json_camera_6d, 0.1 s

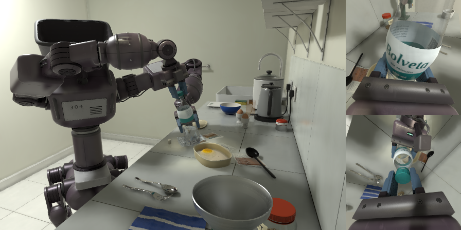R 25 -86 933, 30 88 37, 83 -43 36, 32. L 66 42 977, 10 50 -86, -95 30 7, 60. Camera 449, -2 -97 -26
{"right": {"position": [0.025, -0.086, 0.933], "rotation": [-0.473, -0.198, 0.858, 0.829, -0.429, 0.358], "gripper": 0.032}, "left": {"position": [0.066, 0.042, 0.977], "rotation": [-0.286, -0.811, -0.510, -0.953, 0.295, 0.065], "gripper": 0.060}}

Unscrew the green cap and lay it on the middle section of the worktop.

{"right": {"position": [0.025, -0.087, 0.934], "rotation": [-0.794, 0.018, 0.608, 0.528, -0.476, 0.703], "gripper": 0.025}, "left": {"position": [0.065, 0.042, 0.977], "rotation": [-0.295, -0.805, -0.514, -0.950, 0.304, 0.070], "gripper": 0.057}}
